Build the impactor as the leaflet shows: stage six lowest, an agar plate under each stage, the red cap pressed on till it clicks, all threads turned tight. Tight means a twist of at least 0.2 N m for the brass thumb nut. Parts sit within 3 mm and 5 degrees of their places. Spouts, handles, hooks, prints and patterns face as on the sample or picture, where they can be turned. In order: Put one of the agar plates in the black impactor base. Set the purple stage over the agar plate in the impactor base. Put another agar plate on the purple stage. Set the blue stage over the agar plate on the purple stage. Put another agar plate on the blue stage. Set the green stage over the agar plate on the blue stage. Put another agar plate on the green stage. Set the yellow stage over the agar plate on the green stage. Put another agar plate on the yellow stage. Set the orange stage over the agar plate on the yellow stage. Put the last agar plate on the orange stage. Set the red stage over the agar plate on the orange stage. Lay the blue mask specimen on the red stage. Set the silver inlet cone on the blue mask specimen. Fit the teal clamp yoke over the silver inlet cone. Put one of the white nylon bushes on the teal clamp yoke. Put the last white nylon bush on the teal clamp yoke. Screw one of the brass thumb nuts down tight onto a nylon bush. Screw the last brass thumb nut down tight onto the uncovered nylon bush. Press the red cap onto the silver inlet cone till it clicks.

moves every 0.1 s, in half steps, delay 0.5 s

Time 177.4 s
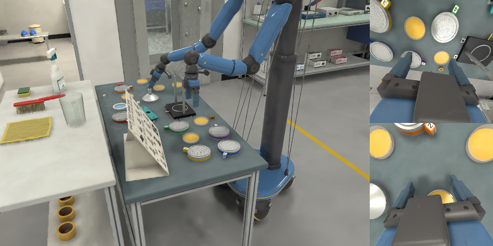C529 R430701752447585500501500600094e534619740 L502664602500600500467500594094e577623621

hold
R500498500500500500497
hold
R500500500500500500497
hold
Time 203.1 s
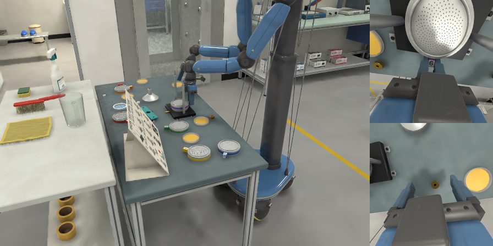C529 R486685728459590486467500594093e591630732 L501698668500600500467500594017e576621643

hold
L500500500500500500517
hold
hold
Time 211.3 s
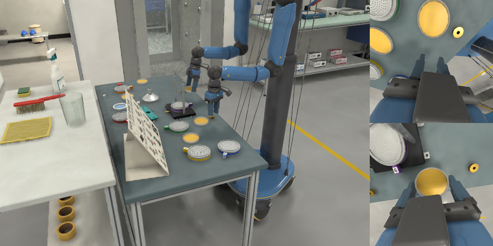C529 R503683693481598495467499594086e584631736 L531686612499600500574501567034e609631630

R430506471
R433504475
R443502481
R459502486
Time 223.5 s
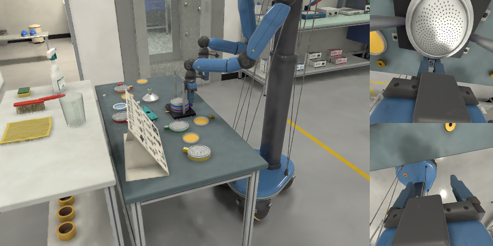C529 R524675723499600500467500594094e602628737 L501693668499600500467500594017e577622643

hold
hold
hold
hold
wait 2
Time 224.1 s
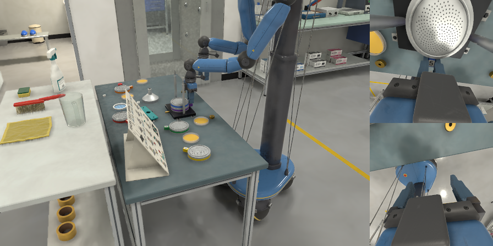C529 R524675723499600500467500594094e602628737 L501694668499600500467500594019e576622643

L514480503
L526460507
L532454496498500502500
L535458476498500504540
L529470448498500506540
L522484423496500508540
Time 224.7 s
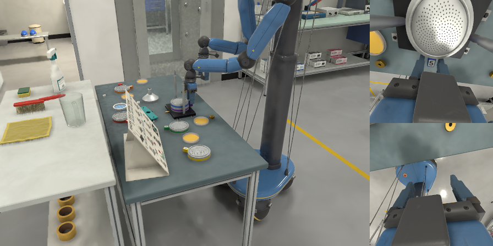C529 R524675723500600500467500594094e602628737 L501693668499600500467500594034e578623643

L515496409497500510540
L513502405497500510540
L511508403495500510500
L509514403495500510500
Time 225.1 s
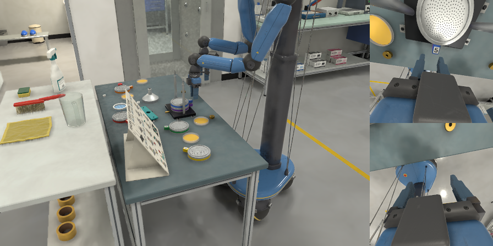C529 R524675723500600499467500594094e602628737 L508685666497600499467500594034e585625641

L508524412497500510500
L506532424496500508500
L503536450496500506500
L501532476496500506500
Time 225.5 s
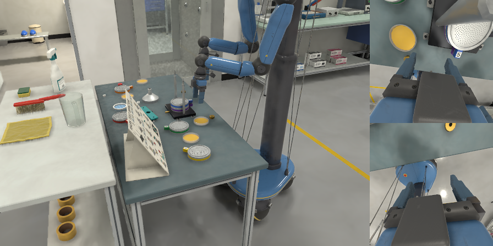C529 R524675723500600499467500594094e602628737 L512683648490599498467499594083e596629634

L502518492
L500506500
L500500502
hold
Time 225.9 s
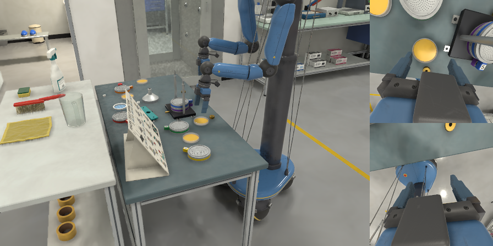C529 R524675723499600499467500594094e602628737 L514688628483598495467499594094e603630631

L500502500
L500516500500500498500
L500532502500498498500
L500536502
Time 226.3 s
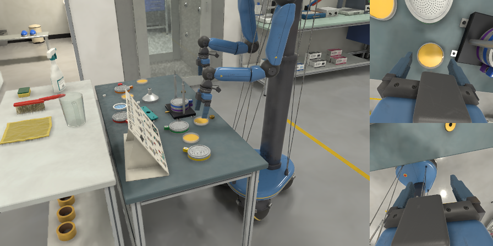C529 R524675723499600500467500594094e602628737 L514692625480598493467500594094e605630630

L502534500
L502528500
L500520500
L500510500
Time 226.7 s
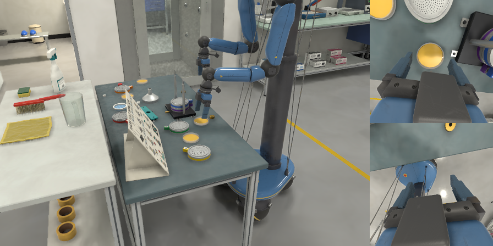C529 R524675723499600500467500594094e602628737 L514694625481598493467500594094e605630631

hold
L500500500
L500500500500500500497
hold
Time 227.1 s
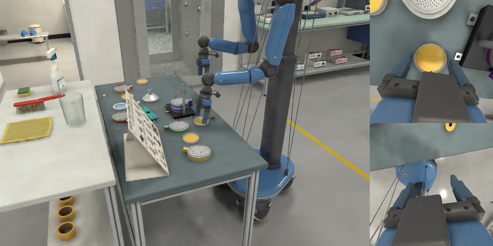C529 R524675723499600500467500594094e602628737 L514702625481598493466500594094e603630631

L500498500500500500496
hold
L500500500500500500497
hold
L500500500500500500497
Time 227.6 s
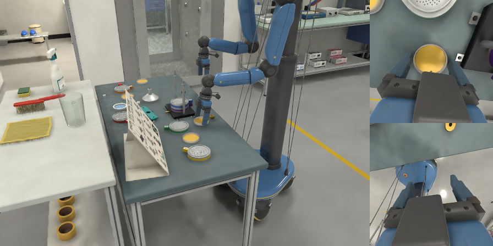C529 R524675723499600500467500594094e602628737 L514703625481598493466500594094e603630631

hold
hold
hold
L500476500
